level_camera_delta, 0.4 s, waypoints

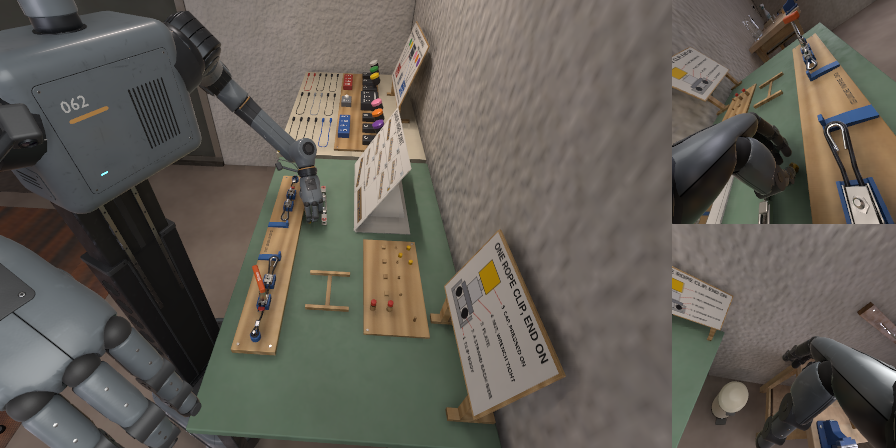R -163 262 106, 0 100 0, 88 0 -47, 96, tips 17 -13 122, 29 106 123, 6 107 125, -18 107 121. L -81 762 862, 1 100 0, -32 0 95, 13, tips 17 -34 122, 25 -65 124, 6 -63 123, -13 -40 63. Base. Camera 794, 1 68 73, 100 -2 0

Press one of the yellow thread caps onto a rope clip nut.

R500500500 L502492500500500500510t500507502i500498501m500496502r500500504
